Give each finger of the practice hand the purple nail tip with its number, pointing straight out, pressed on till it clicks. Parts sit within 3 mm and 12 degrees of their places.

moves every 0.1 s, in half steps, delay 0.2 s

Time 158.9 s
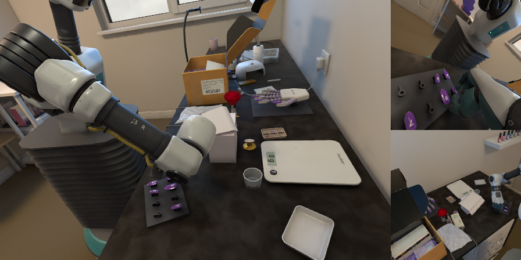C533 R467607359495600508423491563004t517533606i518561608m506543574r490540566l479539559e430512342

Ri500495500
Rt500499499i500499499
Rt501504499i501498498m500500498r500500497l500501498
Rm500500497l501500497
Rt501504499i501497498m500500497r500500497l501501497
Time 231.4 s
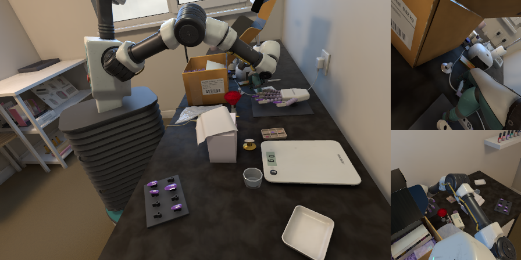C533 R555605478504600499482501598063t515494624i515600626m506544574r490540566l479539560e493519434

hold
hold
hold
hold
R496498500
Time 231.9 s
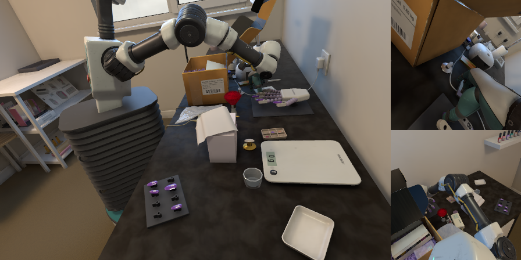C533 R555606477504600499482502598063t515494624i515600626m506544574r490540566l479539560e493519434

R492498501
R488498501
R484496504
R480496502t500501501
R476496503
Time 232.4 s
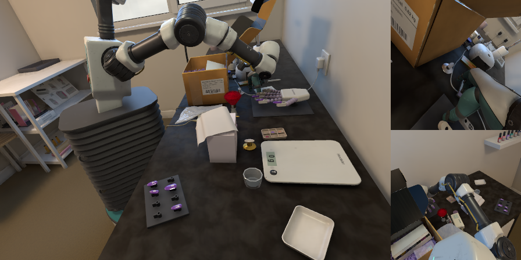C533 R553606478504600499482502598063t515494624i515600626m506544574r490540566l479539560e493519434

R476496503500504500500
R478496502500506500500
R482494502500506502500
R486496502
hold
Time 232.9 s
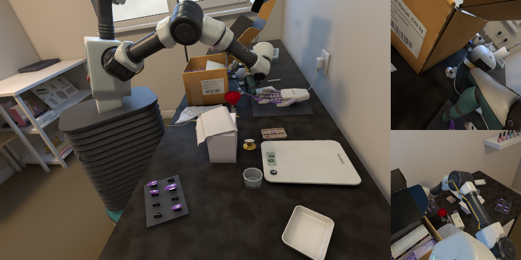C533 R549606478503600499485502599062t515495625i515600626m506544574r490540566l479539560e491517430

R496496500
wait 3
R505494506506504497500
R513490511512506497500
R521490512515506494500
R525490511517506492500
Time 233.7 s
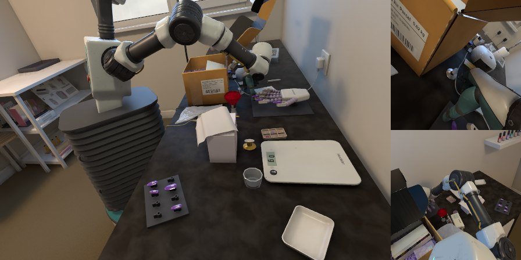C533 R548606478503600500486500599062t515495625i515600626m506544574r490540566l479539560e490516429

R525492507517506492500
R522492500513506494500
R514494496
R506494497
R498496496
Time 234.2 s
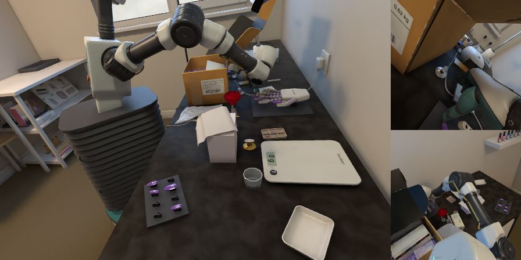C533 R555604481508599513491487599062t515495625i515600626m506544574r490540566l479539560e491519429

R493496493
R489496489
R489494491
R491494495
R494494499
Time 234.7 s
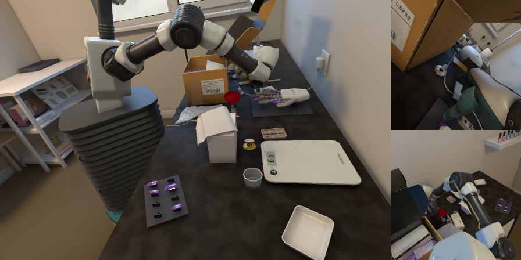C533 R555604479509599514492486599062t515495625i515600626m506544574r490540566l479539560e491519427

R496490500
R500484500
R508482495500506500500
R517486490500510500500
R525492487500512502500
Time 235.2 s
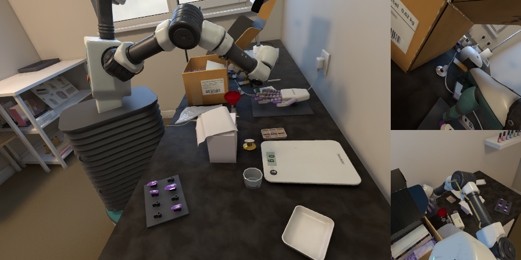C533 R554603478508599514492487599062t515495625i515600626m506544574r490540566l479539560e490519426

R529496489500510502500
R527498493
R520498496500502500500t500500499
R510498499
hold
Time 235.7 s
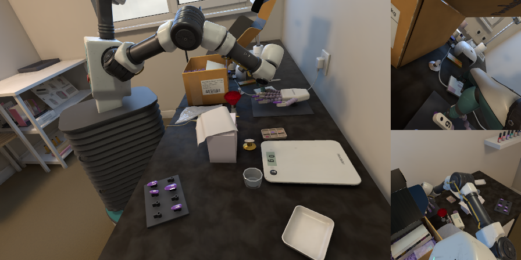C533 R562602476508599514500486599063t515494625i515600626m506544574r490540566l479539560e492521429

hold
hold
hold
R504496500500514502500
R512498499500528502500
R514500498500534504500
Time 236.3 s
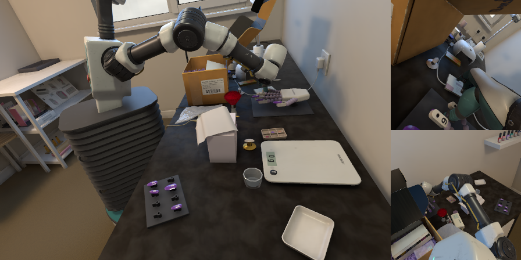C533 R563602476508599514500486599062t515495624i515600626m506544574r490540566l479539560e492521429

R514502498500534504500
R512502497500532504500
R510504497500528504500
R504502498500518502500
R500500500
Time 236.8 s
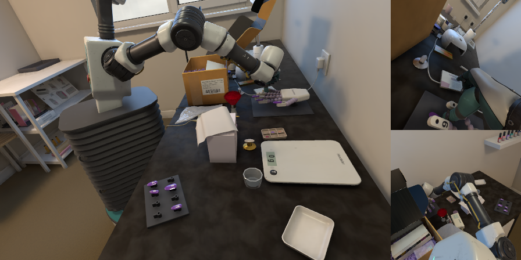C533 R567603475508599512529486595062t515495624i515600626m506544574r490540566l479539560e491520427

hold
hold
hold
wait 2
R494498501498492502500
R490498501496484504500
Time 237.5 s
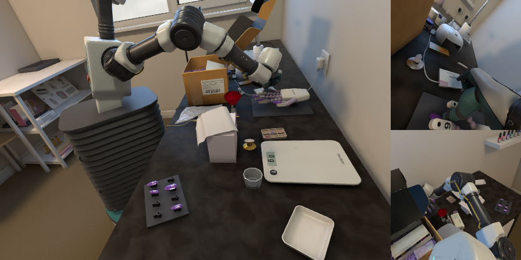C533 R567604475508599512534486593062t515495624i515600626m506544574r490540566l479539560e491520427

R488500501495480507500
R488498501495484507500
R488498501496488504500
R486496502498492502500
R482496504500492500500
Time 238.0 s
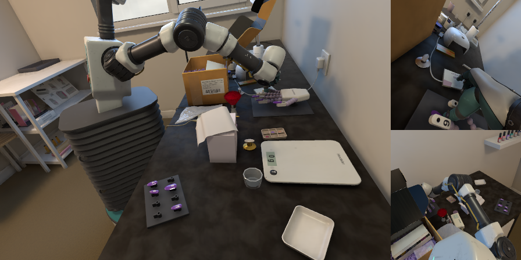C533 R565605475502600509522491597062t515495624i515600626m506544574r490540566l479539560e493522430

R478494504500492500500
R478496504
R480496504
R480496504t500499501
R480496504
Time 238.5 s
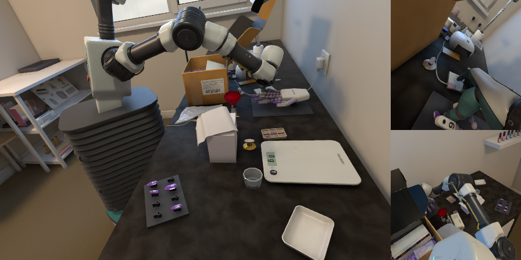C533 R562605475501600509517491598062t515495624i515600626m506544574r490540566l479539560e492521429

R480496504
R483496506t500501500
R486496504
hold
hold
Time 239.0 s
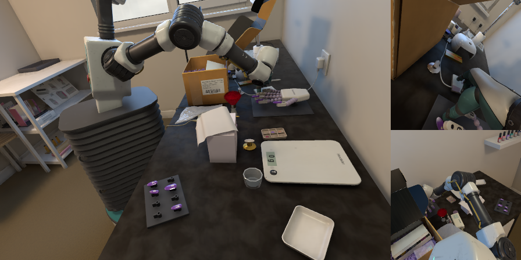C533 R557605477501600509517491598062t515495625i515600626m506544574r490540566l479539560e490519426

hold
hold
R488496503497488492500
R481496506494478485500
R477498507491472477500
R474500505491472477500
